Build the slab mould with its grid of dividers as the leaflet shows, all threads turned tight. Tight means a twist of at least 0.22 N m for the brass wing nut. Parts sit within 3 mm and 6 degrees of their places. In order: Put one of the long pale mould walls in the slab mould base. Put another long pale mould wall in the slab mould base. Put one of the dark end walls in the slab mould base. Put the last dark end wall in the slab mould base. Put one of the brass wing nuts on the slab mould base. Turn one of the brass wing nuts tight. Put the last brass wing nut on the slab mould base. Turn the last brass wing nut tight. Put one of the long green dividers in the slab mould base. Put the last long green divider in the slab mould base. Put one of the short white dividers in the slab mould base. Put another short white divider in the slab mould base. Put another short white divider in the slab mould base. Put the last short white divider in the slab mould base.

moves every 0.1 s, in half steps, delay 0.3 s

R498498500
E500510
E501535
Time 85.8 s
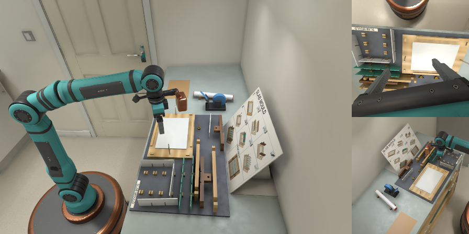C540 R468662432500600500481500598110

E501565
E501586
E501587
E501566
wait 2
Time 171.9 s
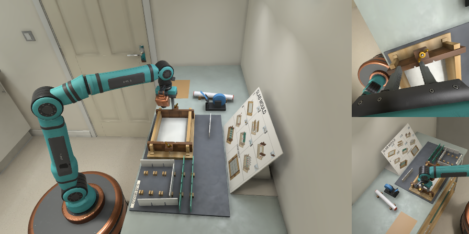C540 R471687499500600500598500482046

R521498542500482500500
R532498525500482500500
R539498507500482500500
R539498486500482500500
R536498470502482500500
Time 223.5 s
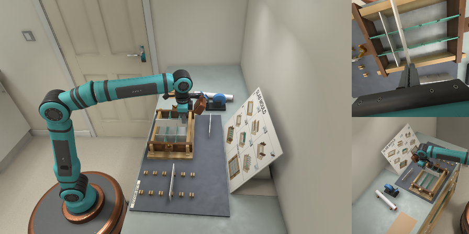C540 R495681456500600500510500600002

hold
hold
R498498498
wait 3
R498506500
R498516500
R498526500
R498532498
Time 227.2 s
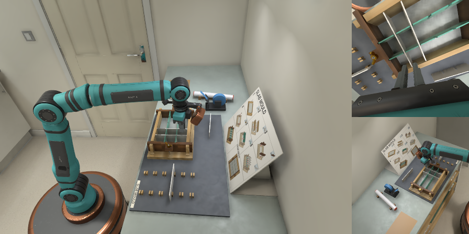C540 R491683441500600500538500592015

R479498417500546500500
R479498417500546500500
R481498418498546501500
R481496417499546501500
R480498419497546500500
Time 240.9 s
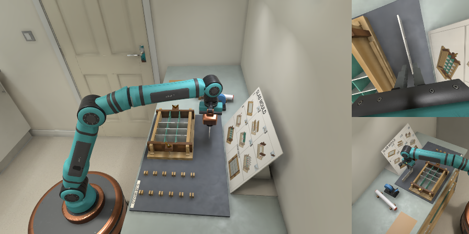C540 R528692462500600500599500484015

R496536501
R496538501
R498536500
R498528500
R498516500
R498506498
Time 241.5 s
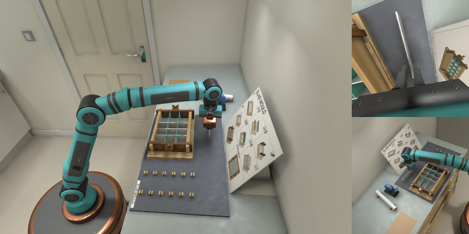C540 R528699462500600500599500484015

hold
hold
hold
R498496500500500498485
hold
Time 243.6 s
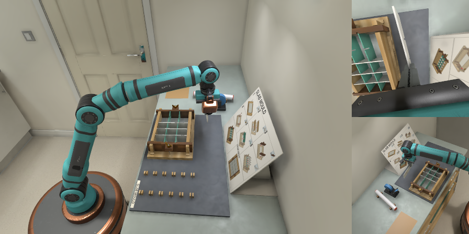C540 R522675465500600500600500508002

R460496516501454498500
R460498518500454500500
R460496518500454500500
R461496518500454500500
R462498517500454500500
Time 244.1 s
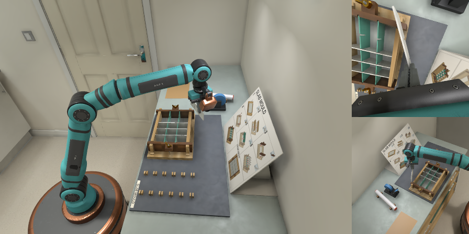C540 R515675468500600500592500539002

R461498517500454500500
R462496518500452500500
R461498518500452500500
R462496518500454500500
R459498516502454499500
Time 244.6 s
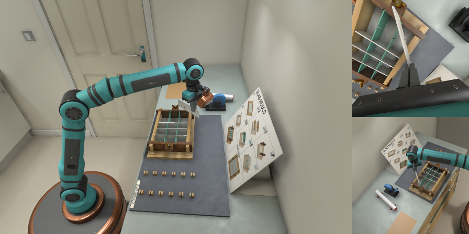C540 R506675472500600500570500572002

R461496517503454501500
R462498517501454502500
R462498518500454500500
R465508516500456500500
R467516515500462500500
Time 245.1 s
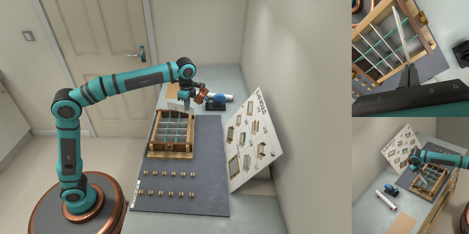C540 R498675476500600500540500592002

R475526508500474500500
R485532505500484500500
R492522501
R496510500
hold
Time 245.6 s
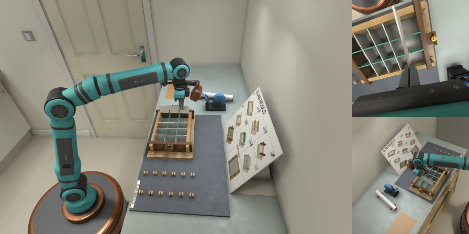C540 R492679480500600500513500599002

hold
hold
R498506500
R498516500
R498526498
R500532498
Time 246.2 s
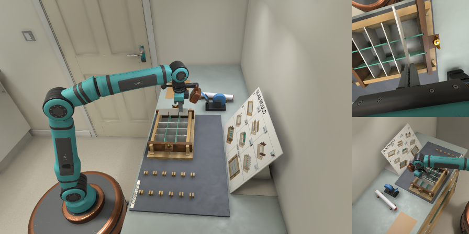C540 R491681480500600500511500599002

R500534498
R498536500
R498534500
R498534500
R498532498
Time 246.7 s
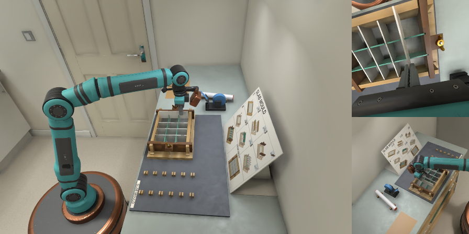C540 R491688480500600500511500599002

R498528498
R498518498
hold
hold
hold
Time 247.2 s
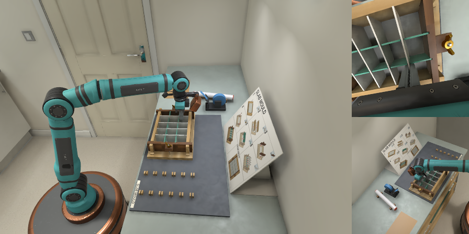C540 R491696480500600500511500599002

R498498500500498500510
R498498500500498500509
hold
hold
R498498498
hold
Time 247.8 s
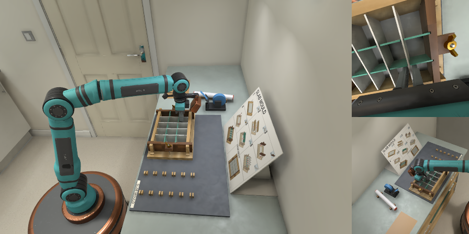C540 R491696480500600500510500599011

hold
R498482500500500500529
R498462500
R498436500
R498416498
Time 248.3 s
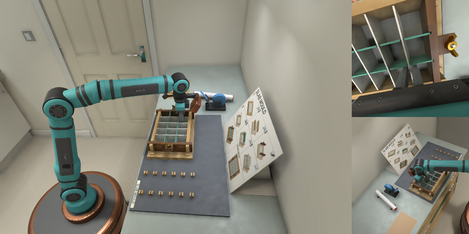C540 R491696480500600500510500600011

R498400498
R498394498
R498398498
R498408500
R498428500
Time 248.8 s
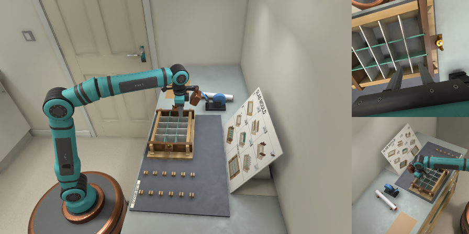C540 R491681480500600500510500600040

R498448500
R498470498
hold
hold
hold
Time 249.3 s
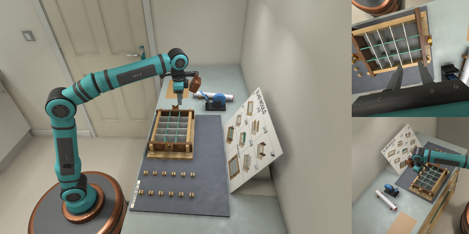C540 R491664480500600500510500600040

hold
hold
hold
hold
hold
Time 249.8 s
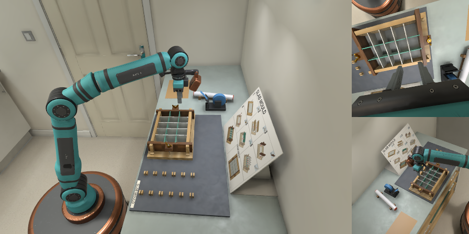C540 R491663480500600500510500600040

hold
hold
hold
hold
hold
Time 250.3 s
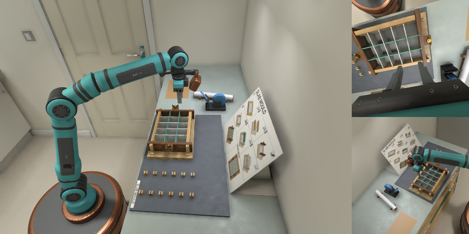C540 R491663480500600500510500600040

done
